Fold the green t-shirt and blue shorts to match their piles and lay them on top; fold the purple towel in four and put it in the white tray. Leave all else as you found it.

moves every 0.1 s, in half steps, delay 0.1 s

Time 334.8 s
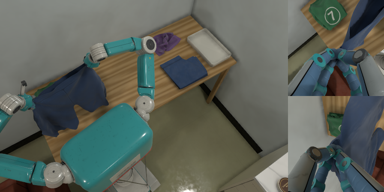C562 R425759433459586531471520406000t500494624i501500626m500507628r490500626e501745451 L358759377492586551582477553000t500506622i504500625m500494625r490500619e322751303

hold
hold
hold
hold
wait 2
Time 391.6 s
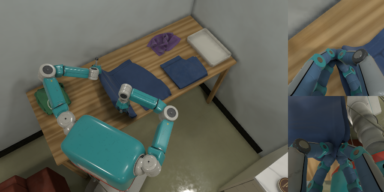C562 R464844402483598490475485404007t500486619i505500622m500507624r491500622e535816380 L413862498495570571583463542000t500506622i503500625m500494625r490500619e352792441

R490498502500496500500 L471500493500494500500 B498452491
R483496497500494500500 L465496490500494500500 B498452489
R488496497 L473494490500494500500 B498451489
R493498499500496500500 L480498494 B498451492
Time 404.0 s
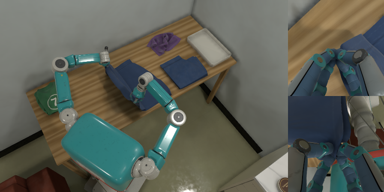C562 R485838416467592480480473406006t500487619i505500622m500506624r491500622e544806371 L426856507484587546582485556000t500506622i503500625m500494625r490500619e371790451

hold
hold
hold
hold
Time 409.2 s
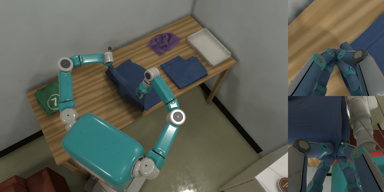C562 R494834422466592480480473406006t500487619i505500622m500506624r491500622e544804371 L431861510484587546582485556000t500506622i503500625m500494625r490500619e377793453

hold
hold
hold
hold
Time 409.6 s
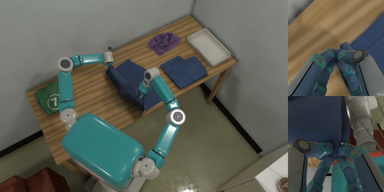C562 R494834422466592480480473406006t500487619i505500622m500506624r491500622e544804371 L431861510484587546582485556000t500506622i503500625m500494625r490500619e377793453

hold
hold
hold
hold
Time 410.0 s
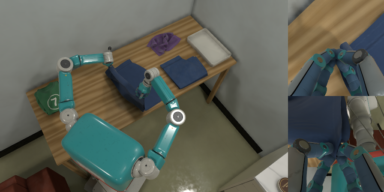C562 R494834422466592480480473406006t500487619i505500622m500506624r491500622e544804371 L431861510484587546582485556000t500506622i503500625m500494625r490500619e377793453

hold
hold
R502496499 L500498500
R504498500 L504498503
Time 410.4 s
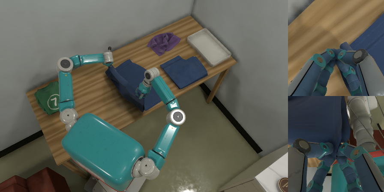C562 R494834422466592480480473406006t500487619i505500622m500506624r491500622e544804371 L431861510484587546582485556000t500506622i503500625m500494625r490500619e377793453

R508498503501500497500 L506498504
R514500506502500495500 L510500506
R518502509504500494500 L514502509
R522504511505500493500 L517502511
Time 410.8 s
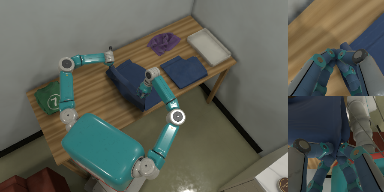C562 R496835424468593481479474406006t500487619i505500622m500506624r491500622e543804371 L433861511484587546582485556000t500506622i503500625m500494625r490500619e379793454

R525506514505500493500 L519502515502502499500
R531510516506502490500 L522504516
R534514518505502488500 L523506515502500499500
R535518520507500487500 L523508515501500497500
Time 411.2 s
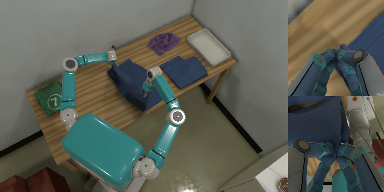C562 R502837427474595485478479405006t500487619i505500622m500506624r491500622e544804371 L438863514485587547582485555000t500506622i503500625m500494625r490500619e384795455

R534520518507500487500 L522510516503502496500
R532526519507500487500e504500498 L521510514503502496500
R532530519507500487500 L520510512503500496500
R532534518509500486500 L518510513503500496500
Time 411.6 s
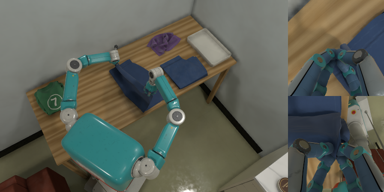C562 R509843432482598490477486404006t500487619i505500622m500506624r491500622e543804371 L443865518487587548582482554000t500506622i503500625m500494625r490500619e389798456

R531538516507500487500 L517512511503502496500
R531536516507500487500 L517512511503502496500
R530534518507500487500 L517512511504500495500
R530534518508502489500 L517512511504500495500
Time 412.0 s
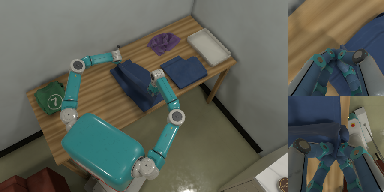C562 R516851436491600495476493403006t500487619i505500622m500506623r491500622e544807371 L447868521490587549582479554000t500506622i503500625m500494625r490500619e393801456

R530532518506502490500 L517512511503502496500
R529532517506500490500 L517512511503502496500
R529532517506500490500 L517512511504502495500
R529532517504500491500 L515512512504502495500
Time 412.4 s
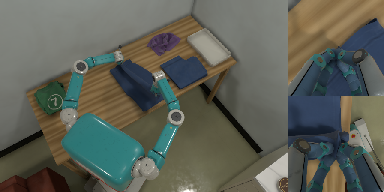C562 R523859441499600499475499403006t500487619i505500622m500506623r491500622e544810372 L451872523493586551582475552000t500506622i503500625m500494625r490500619e397804456

R530532518504500491500 L517512511503502496500
R529532517507500492500 L518514513503500496500
R529532517507500492500 L518514513503500496500
R529530517504500491500 L517512511503502496500
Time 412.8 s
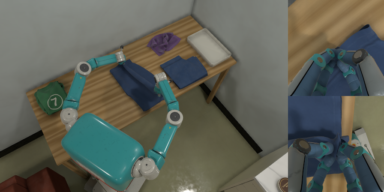C562 R530867445505600503475504403006t500487619i505500622m500506623r491500622e542813373 L456875526496585553581472551000t500506622i503500625m500494625r490500619e401808456

R526528516503500492500 L514512511503502496500
R523524513505500493500 L512510510503500496500
R521522510 L513508507503500496500
R518518509504502495500 L510506506
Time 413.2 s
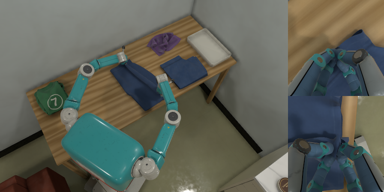C562 R535874448510599506476508403006t500487619i505500622m500506623r491500622e540817374 L459878529499584554581469550000t500506622i503500625m500494625r490500619e405812456

R513514507502502495500 L508506507
R509508504 L505502504502500499500
R508504503501500497500 L502500504
R504500500
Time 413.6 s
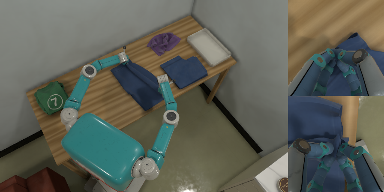C562 R538877450512599507476510403006t500487619i505500622m500506623r491500622e538819375 L461880530500584555580467550000t500506622i503500625m500494625r490500619e408815455

hold
hold
hold
hold
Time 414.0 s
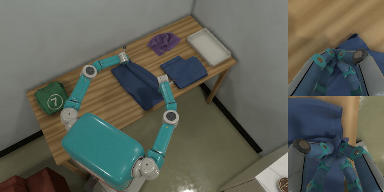C562 R538877450513599507476510403006t500487619i505500622m500506623r491500622e538819375 L462880530500584555580467550000t500506622i503500625m500494625r490500619e409815455

hold
R502498499502500499500 L500500500502502499500
R505502502503500496500 L501502502
R509508504503502496500 L505506504503500496500
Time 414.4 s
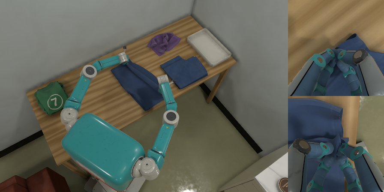C562 R539878451513599508476511403006t500487619i505500622m500506623r491500622e538819375 L462881530501583555581467549000t500506622i503500625m500494625r490500619e409815455

R510510506503502496500 L508506507503500496500
R512512505504500494500 L508508507503502496500
R512510505504500494500 L509508504503502496500
R509508504 L506506504503500496500
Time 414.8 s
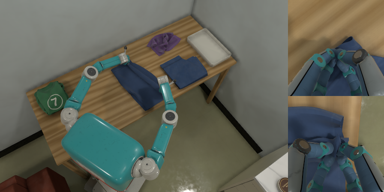C562 R541881452517598510477514404006t500487619i505500622m500506623r491500622e537821375 L464883532504583556580464548000t500506622i503500625m500494625r490500619e410818454

R506506504501502497500 L504504503503500496500
R503502501
L500496500
R501496497502500499500
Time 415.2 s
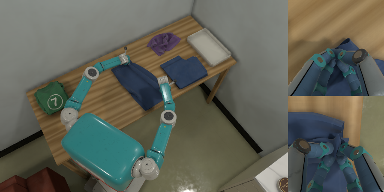C562 R542882453518598511476515404006t500487619i505500622m500506623r491500622e535822376 L465884532505582557579462547000t500506622i503500625m500494625r490500619e411819454

hold
hold
hold
Rm500458451
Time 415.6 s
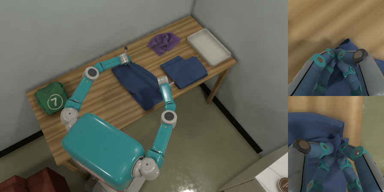C562 R542883453519598512477516404006t500487619i505500622m500506623r491500622e535822376 L465884532505582557579462547000t500506622i503500625m500494625r490500619e412819454

Rt500523483i462500456m500458452r540500458 L499498498t500471473i457500449m500543450r535500467
Rt500515491i472500473m500468470r530500474 Lt500480483i467500467m500533467r526500480
Rt500497500i499500493m500495491r503500494 Lt500503496i492500488m500508488r504500497
Rt500484504i524500501m500522499r481500501 Lt500520501i521500498m500482497r485500503
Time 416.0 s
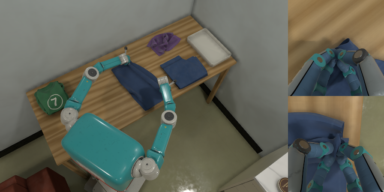C562 R542883453519598512477516404007t500486619i505500622m500506623r490500622e535822375 L465884532505582557579462547000t500506621i504500624m500494625r489500619e412819454

Rt500481504i529500502m500527500r477500502 Lt500523502i526500499m500478498r482500504
Rt500483503i528500503m500528501r475500502 Lt500518503i525500502m500476500r480500505
Rt500494501i513500501m500514501r488500501 Lt500507501i513500501m500487501r490500502
Ri503500500m500503500r497500500 Li504500501m500496501r497500501
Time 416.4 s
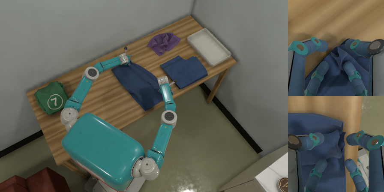C562 R543882453519598511476516404051t500467623i531500623m500532622r468500623e536822375 L465884533505582557579462547042t500528623i526500623m500473622r472500623e412819454

Rt500502500 Lm500501501r501500500
hold
Rr501500500
hold
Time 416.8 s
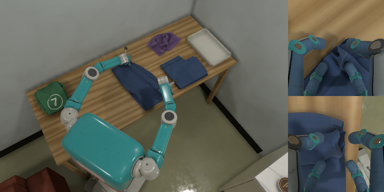C562 R543882453519598511476516404051t500468623i532500623m500532623r467500623e536822375 L465884532505582557579462547043t500528623i528500623m500472623r472500623e412819454

hold
hold
hold
hold
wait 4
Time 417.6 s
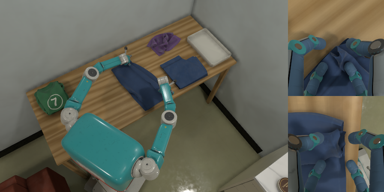C562 R543882453519598511477516404050t500468623i532500623m500532623r468500623e536822375 L465884532505582557579462547043t500528623i528500623m500472623r472500623e412819454

R503492501 L501492502503500501500
R508486503 L502486504
R513478504501500497500 L507476505504500500500
R518472504 L508468507506500499500
R516466505503500496500 L507464505508500498500
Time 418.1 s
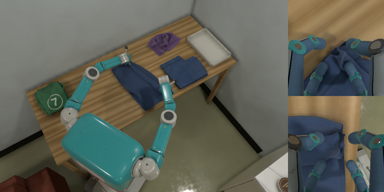C562 R544880454519597512477516404050t500468623i532500623m500532623r468500623e535821376 L466882533505581559580461546043t500528623i528500623m500472623r472500623e413819454

R513464503 L504462503506500499500
R507462501 L504458498
R502462499498500501500 L502458495498500501500
R497462499 L502458490496500500500
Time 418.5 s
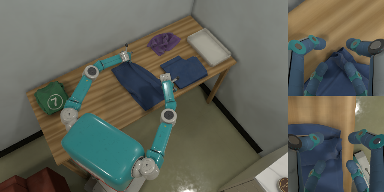C562 R547873455521597513477517404050t500468623i532500623m500532623r468500623e535817376 L468874534506578562579459545043t500528623i528500623m500472623r472500623e412814454

R496464497499500503500 L502460486496500500500
R497464495497500504500 L502460481496500500500
R495464496 L504460478496500500500
R491466496499500503500 L499464476496500502500
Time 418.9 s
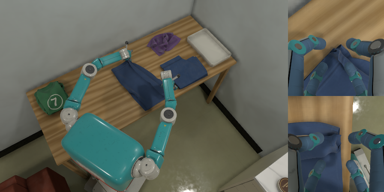C562 R547866455519598511477516404050t500468623i532500623m500532623r468500623e534813377 L468866532505580560580460546043t500528623i528500623m500472623r472500623e410809454

R492470493 L499468476496500502500
R495476494 L499476480
R495484496498500501500 L499482485
L498490492
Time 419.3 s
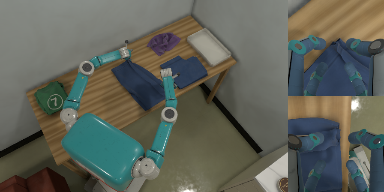C562 R546860454518598511476515404050t500468623i532500623m500532623r468500623e535810376 L468860527505581558580462547043t500528623i528500623m500472623r472500623e407804454

R496496497
L499498498498500501500
hold
hold
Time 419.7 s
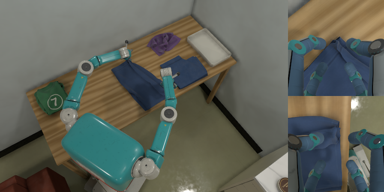C562 R545859454517598510477514404050t500468623i532500623m500532623r468500623e534810376 L468859526504582557580463547043t500528623i528500623m500472623r472500623e407803454

R499494494501504502500t500495500i505500500m500505500r496500500e509492495 L500494491500502500500t500504500i504500500m500496500r495500500e499490498
R497492490501508502500t500487500i513500500m500513500r487500500 L498490483498504501500t500513500i513500500m500487500r487500500
R497488486501512502500t500481500i519500500m500519500r481500500 L498486474496504500500t500520500i521500500m500479500r479500500
R494486480501514502500 L499486467492506502500t500519500i520500500m500480500r481500500
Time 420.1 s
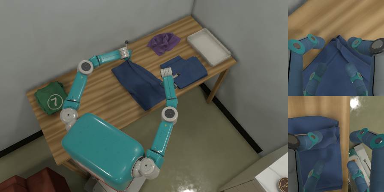C562 R545859453517598510474514405060t500463623i536500623m500536623r464500623e536809376 L468858525505582557581463546052t500533623i532500623m500468623r468500623e406801454

R494482476501520502500m500509500 L497482459491510505500
R492480471502524504500i504500500r496500500 L498478449491512505500t500505500
R489476465500528504500 L497476441488514504500
R490476463500530504500 L496474435487516505500m500499500
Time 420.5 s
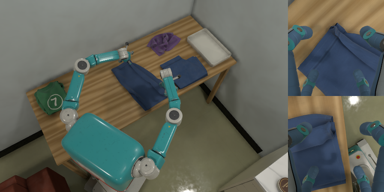C562 R544856448516598508460514409089t500449623i551500623m500551623r449500623e542807372 L468855516506586551585468543089t500551623i551500624m500449623r450500623e401797454

R491474462501532506500 L496472432485516506500r499500500
R491474460501534506500 L496474430486516507500
R489474461500534504500 L497474429486516507500
R489474461500534504500e527482477 L497474429485516506500e493490499
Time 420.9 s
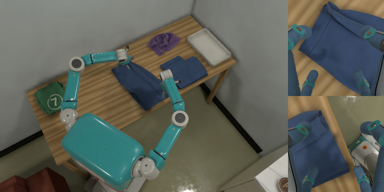C562 R542851440514599505439513422089t500449623i552500623m500551623r448500623e550805367 L467851502508591541590476535090t500552623i552500623m500448623r449500623e395791454

R489474461501534506500 L496472432487516505500e485474492
R491474460501532506500 L496474432487516505500e486472491
R491472460501532506500 L496472430485516506500
R491474460500534504500 L496476430486516507500
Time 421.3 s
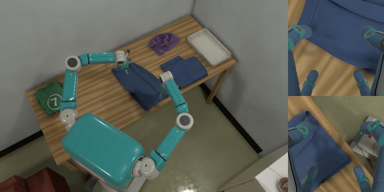C562 R539846432511599503421510439089t500449623i552500623m500551623r448500623e555801362 L466845487508595531595483526090t500552623i552500623m500448623r449500623e391786452

R489474461500534504500 L498472431486516507500
R489474461501534506500 L497474429485516506500
R489474461501532506500 L497474429485516506500
R491474460500532504500 L496474432485516506500
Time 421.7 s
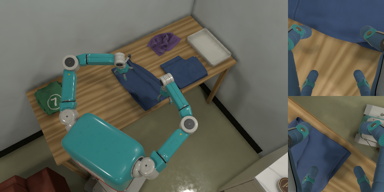C562 R537841423507600501408507461089t500449623i552500623m500551623r448500623e560799357 L465841471506598520598490516090t500552623i552500623m500448623r449500623e390783451

R491474460500532504500 L496474432488516506500
R490474463501532506500 L496474432488516506500
R492476466500530504500 L497476438487514505500
R491478469500526504500 L498480445488512504500
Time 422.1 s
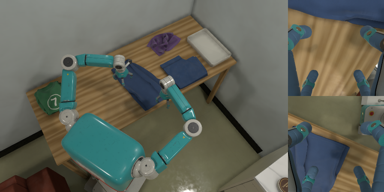C562 R535836415503600500401503484089t500449623i552500623m500551623r448500623e564797352 L465836457503599510600496505090t500552623i552500623m500448623r449500623e390780450

R493482474502522504500 L499484455491510505500
R493486479501518502500 L499484462493508504500
R496488484499512503500 L497488472495506503500
R496490488499508503500 L497490481496504502500
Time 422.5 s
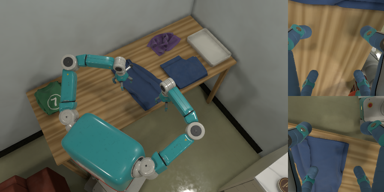C562 R534833410501600500400501502089t500449623i552500623m500551623r448500623e567795348 L464832446501600502600499497090t500552623i552500623m500448623r449500623e391779449

hold
L500496496
hold
hold
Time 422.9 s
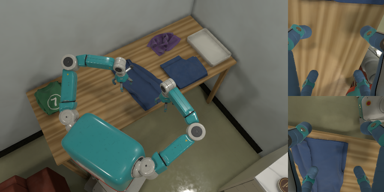C562 R533832408500600500400500505089t500449623i552500623m500551623r448500623e567795347 L464831444500600501600500495090t500552623i552500623m500448623r449500623e391778449

B500500503
B499500511
B498500523
R495496498 B497500536
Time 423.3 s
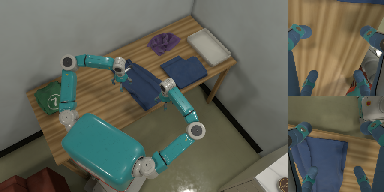C562 R532832410500600500400500503089t500449623i552500623m500551623r448500623e567795348 L462832444500600501600500497090t500552623i552500623m500448623r449500623e390778448

L496496497 B497501546
B496503555
L499500503 B496505564
R498498501 L498498501 B495506571
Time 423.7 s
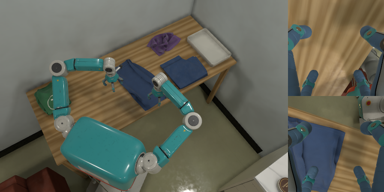C562 R520832420500600500401500489089t500449623i552500623m500551623r448500623e564795363 L446831444500600501599500511090t500552623i552500623m500448623r449500623e376778439

B495509575
L500498498 B495511579
L498498500 B495514582
B495516581
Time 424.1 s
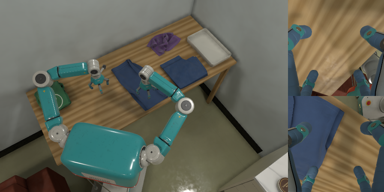C562 R501832432500600500405500469089t500449623i552500623m500551623r448500623e556795385 L423831440500600501595500532090t500552623i552500623m500448623r449500623e356778421

B496519578
B496522571
B496524561
B496527552
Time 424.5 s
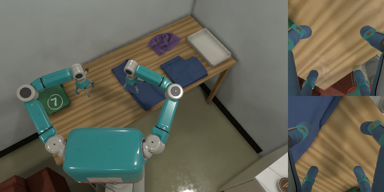C562 R479832441500600500414500449089t500449623i552500623m500551623r448500623e543795407 L402832433500600501586500551090t500552623i552500623m500448623r449500623e340778399

B497529541
B497531527
L502498500 B498532513
R505496497 B494533505
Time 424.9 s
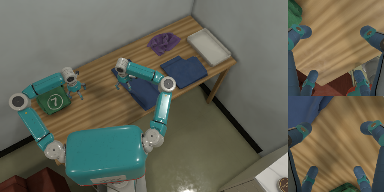C562 R468832445500600500420500440089t500449623i552500623m500551623r448500623e533795419 L392832428500600500580500560090t500552623i552500623m500448623r449500623e333778385

B483534497
L505496495500502500500 B466532510
R500494490502500500500 B454529524
B449528524
